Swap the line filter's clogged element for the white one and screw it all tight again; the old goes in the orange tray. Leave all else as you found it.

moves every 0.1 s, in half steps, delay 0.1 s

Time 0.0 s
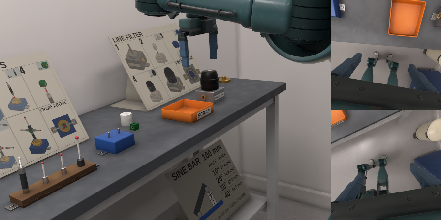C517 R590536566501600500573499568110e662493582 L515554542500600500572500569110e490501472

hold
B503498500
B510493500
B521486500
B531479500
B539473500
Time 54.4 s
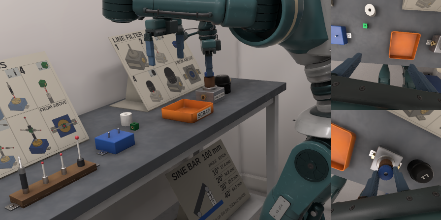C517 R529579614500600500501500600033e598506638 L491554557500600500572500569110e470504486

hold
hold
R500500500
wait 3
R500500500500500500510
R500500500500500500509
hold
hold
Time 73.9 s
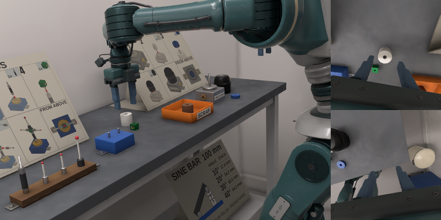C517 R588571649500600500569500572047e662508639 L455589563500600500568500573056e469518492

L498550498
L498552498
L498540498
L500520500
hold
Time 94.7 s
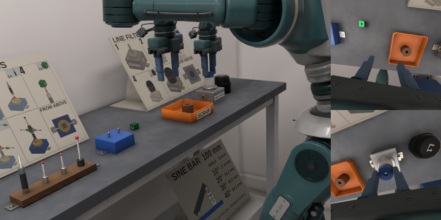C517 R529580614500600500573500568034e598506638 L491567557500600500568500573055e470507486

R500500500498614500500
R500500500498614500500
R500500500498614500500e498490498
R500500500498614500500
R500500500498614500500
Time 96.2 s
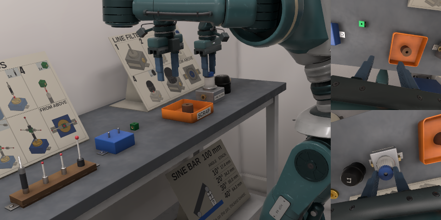C517 R529580614500600501429501429034e595498635 L491567557500600500568500573055e470507486

R500500500498612502500e497482493
R500500500498612502500
R500500500498614502500
R500500500498612500500
R500500500500596500500
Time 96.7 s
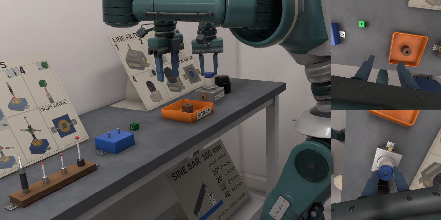C517 R529580614500600500403500524034e594494634 L491567557500600500568500573055e470507486

R500500500500574500500
R500500500500542500500
R500500500500516500500
hold
hold
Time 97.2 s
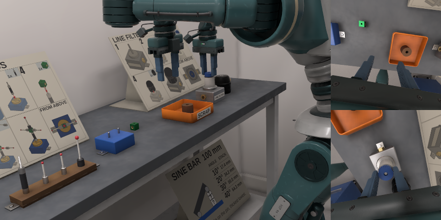C517 R529580614500600500431500572034e594492633 L491567557500600500568500573055e470507486

R500500500500498500510
R500500500500498500508
hold
hold
R500500500500496500500
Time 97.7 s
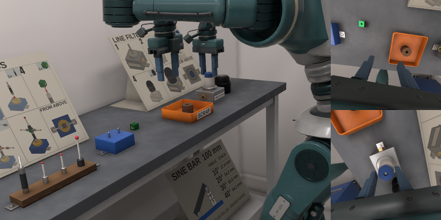C517 R529580614500600500430500572042e594492633 L491567557500600500568500573055e470507486

R500500500500472500500
R500500500500444500500
R500502500500416500500
R500500500500398500500
R500500500500388500500e503510505
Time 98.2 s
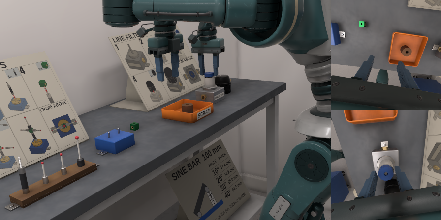C517 R529580614500600500409500542042e594494634 L491567557500600500568500573055e470507486

R500500500502388502500
R500500500502386502500
R500500500500386500500
R500500500500388500500
R500500500502388500500
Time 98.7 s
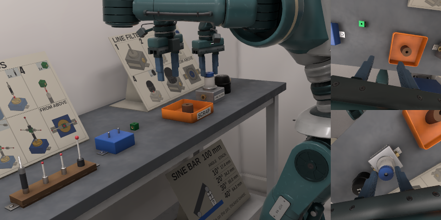C517 R529580614500600500418500443042e596497635 L491567557500600500568500573055e470507486

R500500500502388500500
R500500500500386500500e502508502
R500500500500386500500
R500500500500388500500
R500500500500386500500
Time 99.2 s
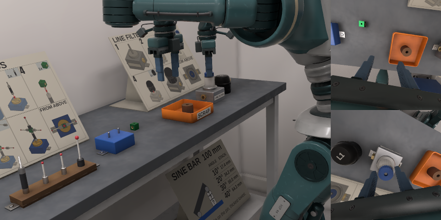C517 R529580614500600500507500400042e596501636 L491567557500600500568500573055e470507486

R500500500502388502500
R500502500502388502500e503506503
R500500500500386500500
R500500500500386500500
R500500500500386500500
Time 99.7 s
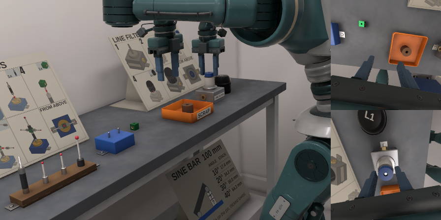C517 R529580614500600500589500455042e597503637 L491567557500600500568500573055e470507486

R500500500502388500500
R500500500502388500500e500502500
R500500500500386500500
R500500500500388500500
R500500500500404500500
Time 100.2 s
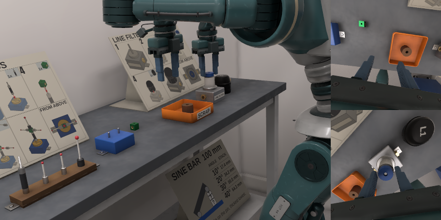C517 R529580614500600500578500562042e598506638 L491567557500600500568500573055e470507486

R500500500502426500500
R500500500502458500500
hold
hold
R500500500500500500477
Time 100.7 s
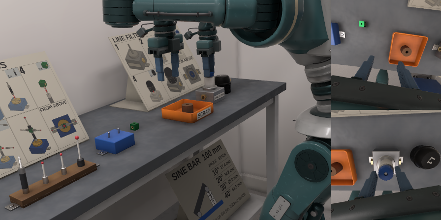C517 R529580614500600500543500590042e598507638 L491567557500600500568500573055e470507486

hold
hold
hold
R500500500500506500500
R500500500500530500500
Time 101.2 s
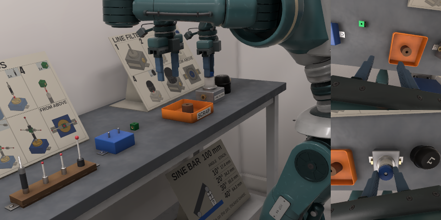C517 R529580614500600500543500590033e598507638 L491567557500600500568500573055e470507486

R500500500498556500500e497490497
R500500500498584500500
R500500500498604500500
R500500500498612500500
R500500500498614500500
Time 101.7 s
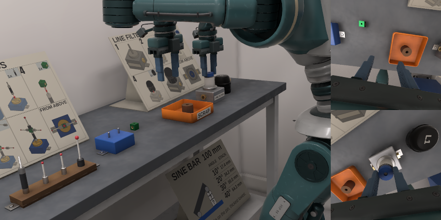C517 R529580614500600500585500552033e597505638 L491567557500600500568500573055e470507486

R500500500498612500500
R500500500498612500500e497490497
R500500500500614500500
R500500500500614500500
R500500500498614500500
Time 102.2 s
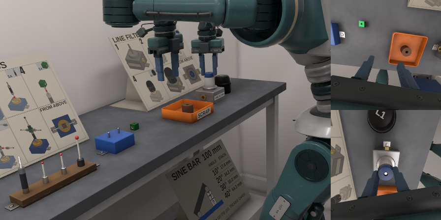C517 R529580614500600500583500444033e597503637 L491567557500600500568500573055e470507486

R500500500498614500500
R500500500500614500500e500488498
R500500500498614500500
R500500500498614500500e497484495
R500500500498612500500
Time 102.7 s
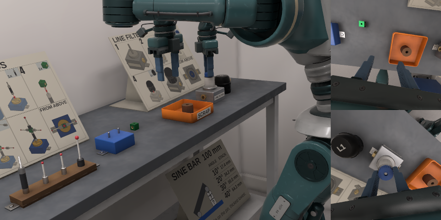C517 R529580614500600500494500400033e596500636 L491567557500600500568500573055e470507486

R500500500498612500500
R500500500498614500500
R500500500498614500500
R500500500498614502500
R500500500498614502500e497480493
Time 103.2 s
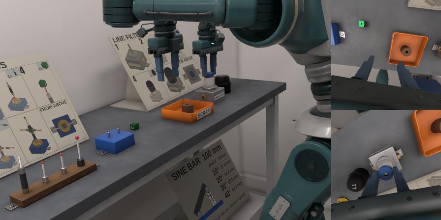C517 R529580614500600501416501445033e595498635 L491567557500600500568500573055e470507486

R500500500498614502500
R500502500498612502500
R500502500498610502500
R500500500500596502500
R500500500500574500500
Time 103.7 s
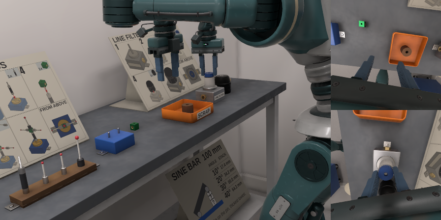C517 R529580614500600500414500552033e594493633 L491567557500600500568500573055e470507486

R500500500500542500500
hold
hold
hold
R500500500500500500510
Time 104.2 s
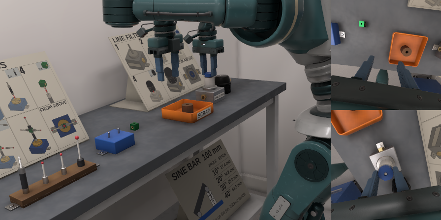C517 R529580614500600500431500572033e594492633 L491567557500600500568500573055e470507486

R500500500500500500509
hold
hold
R500500500500484500500
R500500500500458500500
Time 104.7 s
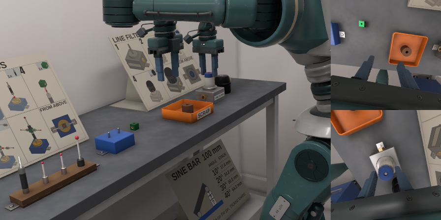C517 R529580614500600500428500569042e594492633 L491567557500600500568500573055e470507486

R500500500500428500500
R500500500500404502500
R500500500500392502500
R500502500502388500500e503512505
R500500500502388500500
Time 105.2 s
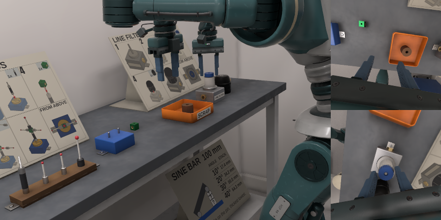C517 R529580614500600500400500502042e595496635 L491567557500600500568500573055e470507486

R500500500502386500500
R500500500500386500500
R500500500500386500500
R500500500500386500500e502506502
R500500500502388500500
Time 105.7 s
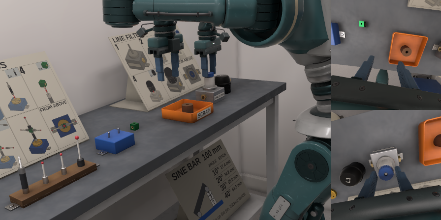C517 R529580614500600500457500410042e596500636 L491567557500600500568500573055e470507486

R500500500502388502500
R500500500500386500500
R500500500500386500500
R498500500500386500500
R500502500502388500500
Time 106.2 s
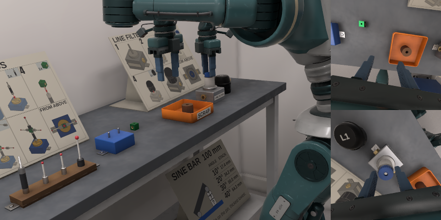C517 R529580614500600500556500417042e597503637 L491567557500600500568500573055e470507486

R500500500502386500500e503506503
R500500500500386500500
R500500500500386500500
R500500500500388500500e500502500
R500500500500388500500
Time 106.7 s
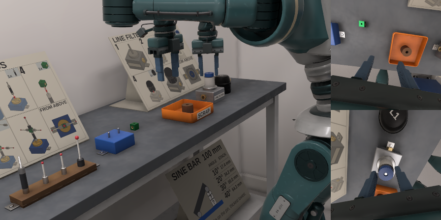C517 R529580614500600500600500506042e597505638 L491567557500600500568500573055e470507486

R500500500502388500500
R500500500502386502500
R500500498500396500500
R500500500500414500500
R500500500500442500500
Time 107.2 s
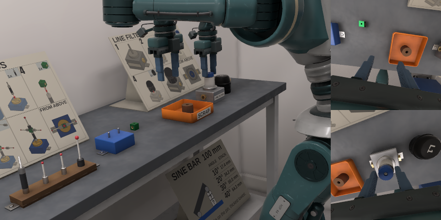C517 R529580614500600500553500585042e598507638 L491567557500600500568500573055e470507486

R502500500500472500500
R500500500
hold
R500500500500502500477
hold
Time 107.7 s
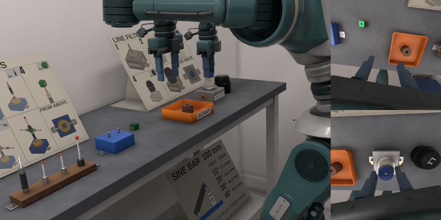C517 R529580614500600500542500591042e598507638 L491567557500600500568500573055e470507486

hold
hold
R500500500500514500500
R500500500500542500500e497490497
R500500500500572500500
